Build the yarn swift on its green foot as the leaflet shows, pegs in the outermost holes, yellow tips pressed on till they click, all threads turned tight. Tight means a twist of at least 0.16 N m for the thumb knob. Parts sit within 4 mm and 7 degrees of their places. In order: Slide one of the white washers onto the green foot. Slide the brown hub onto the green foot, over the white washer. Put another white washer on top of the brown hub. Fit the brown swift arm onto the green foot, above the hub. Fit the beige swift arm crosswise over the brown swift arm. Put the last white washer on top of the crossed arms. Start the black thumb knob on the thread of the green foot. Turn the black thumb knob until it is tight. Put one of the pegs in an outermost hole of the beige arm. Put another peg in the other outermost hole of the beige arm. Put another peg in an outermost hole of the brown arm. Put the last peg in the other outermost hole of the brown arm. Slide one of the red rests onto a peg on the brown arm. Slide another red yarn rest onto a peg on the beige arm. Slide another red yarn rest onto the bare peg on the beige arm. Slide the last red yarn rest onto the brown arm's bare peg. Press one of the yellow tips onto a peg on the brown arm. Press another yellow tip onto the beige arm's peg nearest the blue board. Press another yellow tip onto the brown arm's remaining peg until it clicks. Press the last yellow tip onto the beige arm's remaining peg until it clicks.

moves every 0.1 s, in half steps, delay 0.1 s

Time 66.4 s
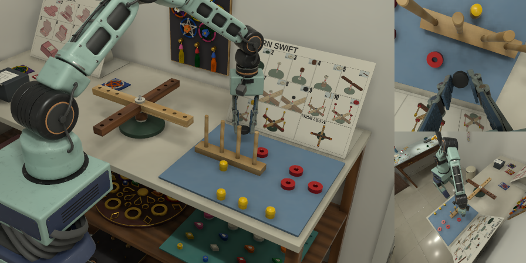C532 R534684555501600500400501500033e466569524

R414454536498418502500
R410466536498408502500
R412480536498406500500
R412484536498404500500
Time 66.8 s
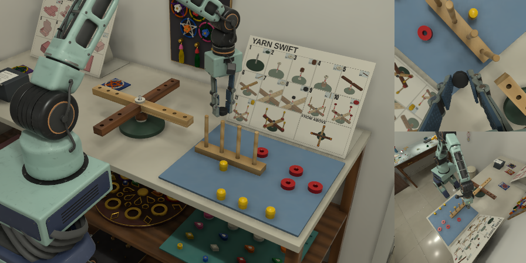C532 R516673562500600500416500446033e455557519

R414488534498402502500
R418490533500400502500
R420492533500402500500e477482489
R418490533500402500500e475484492
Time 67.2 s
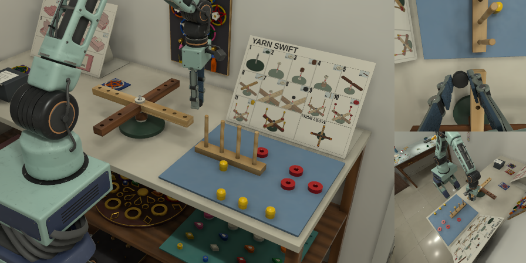C532 R498670570500600500474500403033e449552515

R414490534500402502500
R414490534500404502500
R410490536500404500500
R406492538500404500500
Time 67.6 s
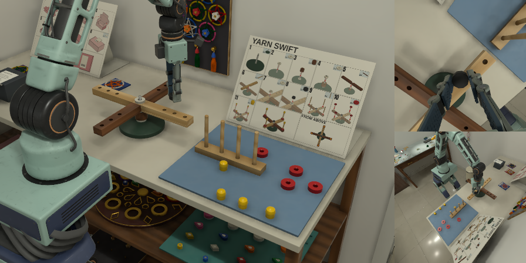C532 R479668577500600500546500411033e444549513

R404494538500410500500
R408498538500422500500e495504508
R426508529500446502500e509508509
R453516519500472502500e515512511
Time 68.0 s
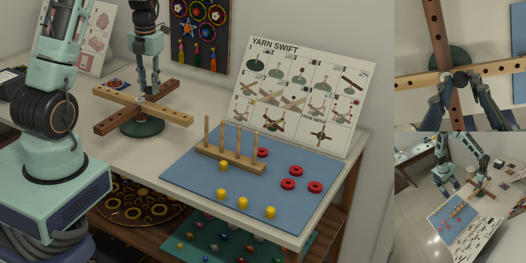C532 R459667585501600500591500459033e442548514

R479512509500490502500e512508505
hold
hold
hold
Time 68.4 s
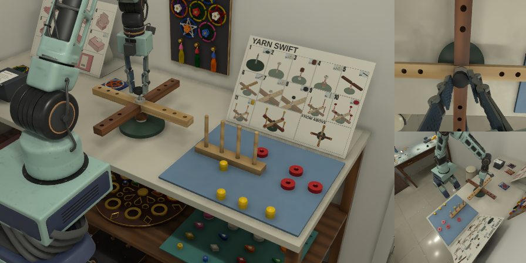C532 R453669587500600500596500471033e444550515

hold
hold
R502504500
R502508500e510504501
R502510500e514506501
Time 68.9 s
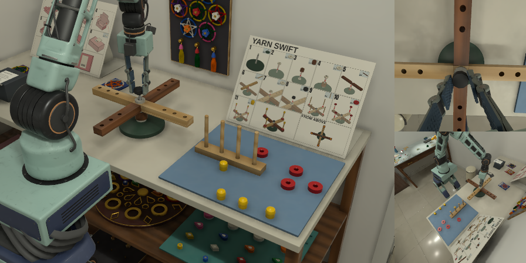C532 R453669587500600500596500471033e444550515

R500508500e512504501
R498508500e508504501
R500510500
R500512500
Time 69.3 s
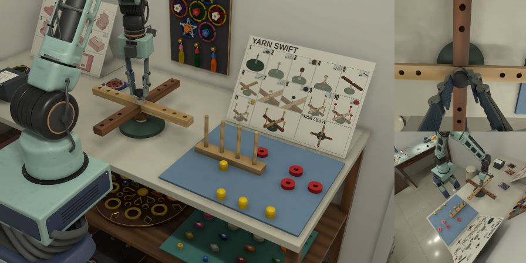C532 R453671587500600500596500471033e446551516

R498508502e510504501
R498506502e510504499
hold
R500500502500500500500
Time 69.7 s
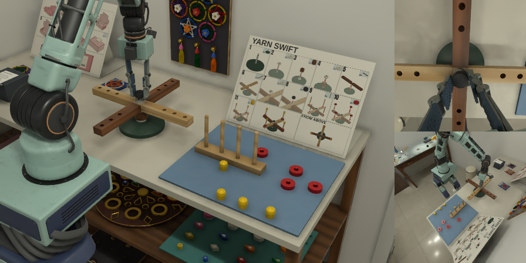C532 R453672587500600500596500471033e448551516

hold
hold
hold
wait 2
R498502502502544500500
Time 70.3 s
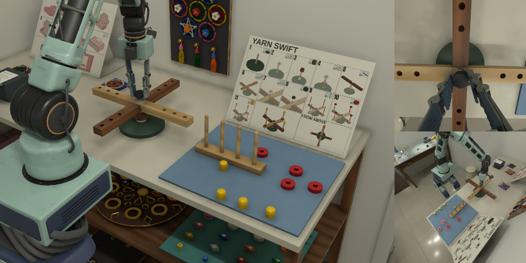C532 R453672587500600499596500471033e448552516

R498502502502588500500
R498502502500604500500
R498502502500606502500
R498502502502606502500
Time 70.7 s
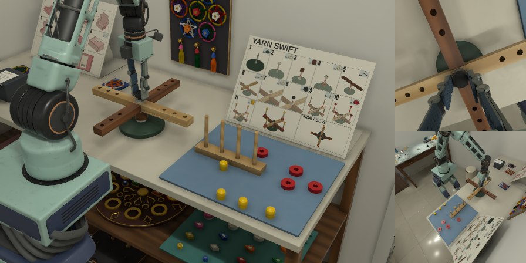C532 R453672587500600500569499428033e444551517

R498502502502606500500
R498502502502608502500
R498502502502608502500
R496502502502606500500
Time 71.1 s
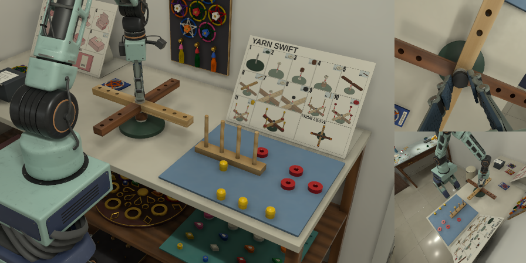C532 R453672587500600499497499400033e438550518

R496502502502606500500
R498502504502606500500e469498510
R498502504502608500500
R498502504502606500500
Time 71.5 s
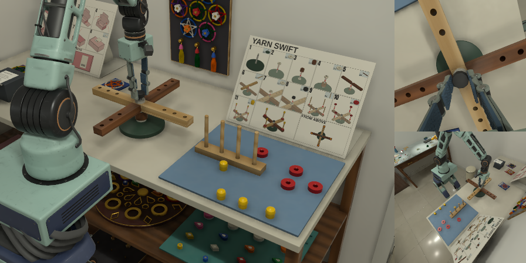C532 R453672587500600499427499431033e433550520

R498502504504608500500
R498502504504606500500
R498502504502606500500
R498502504502608500500
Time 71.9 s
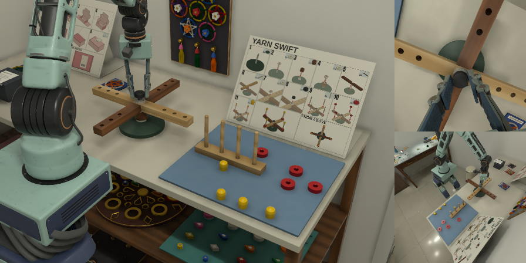C532 R453672587500600500400500503033e427550522

R498502504502608500500e465506512
R498502504502606500500
R500502504502608500500
R500502504502608500500
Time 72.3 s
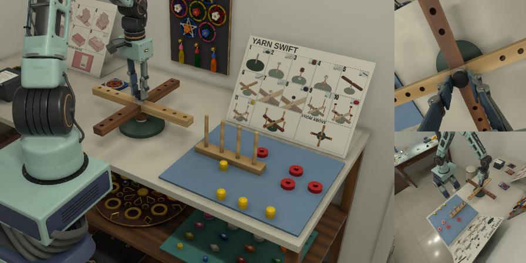C532 R453673587500600500431500573033e421551524

R500504502502606500500
R500504502502606500500
R500504502502608500500
R500504502502608500500
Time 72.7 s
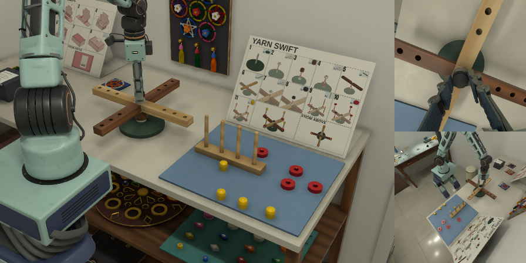C532 R453673587500600499503501600033e415553526

R500504502502608500500
R500504502502606500500e463516512
R500504500502606500500
R500504500502608500500
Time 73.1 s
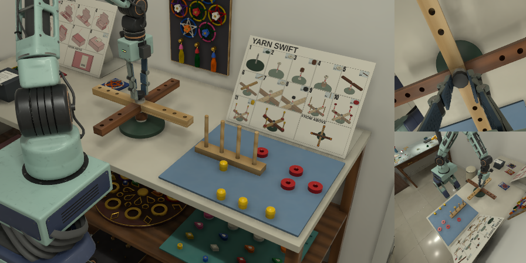C532 R453673587500600499573501568033e408556529

R498504500502608500500
R498504500500608498500
R498504500500600498500
R498504500500562500500
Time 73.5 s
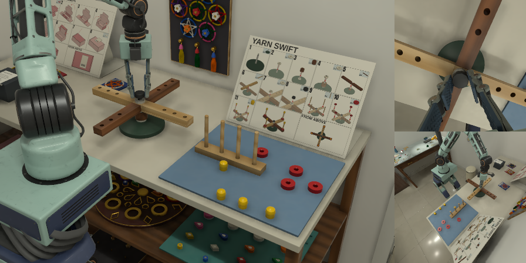C532 R453673587499600500600501495033e401560532

R498504500500524500500
hold
hold
R500500500
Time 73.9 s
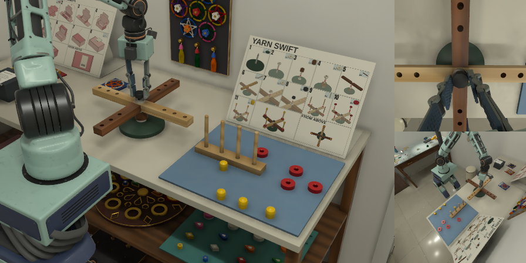C532 R453673587500600500595500468033e399561533

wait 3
R498502500500500500510
R498502500500492500500
R498504500500454500500
R500502500500412498500
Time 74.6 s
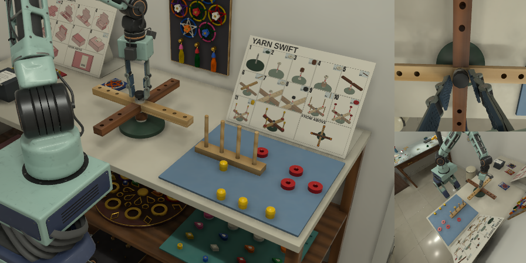C532 R453673587500600500597500474043e399561533

R502500500500392498500
R500500500500388500500
R500500500500388500500
R500500500500390500500
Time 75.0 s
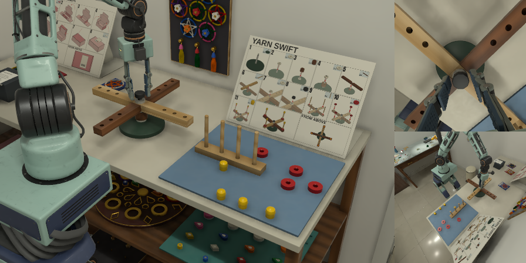C532 R453673587500600500586500551043e406557530

R500500500498388500500
R500500500498390498500
R500498500500388500500
R498500500500388500500e527490490
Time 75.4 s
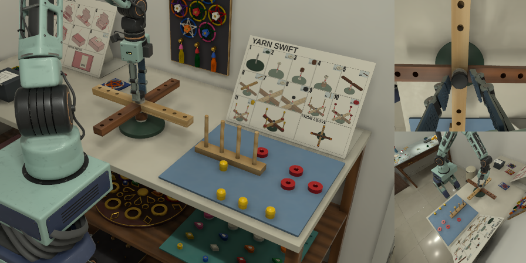C532 R453673587500600500520500598043e413553527

R500500500500388500500
R500502500500388500500
R502500500500390500500
R500500500498388500500
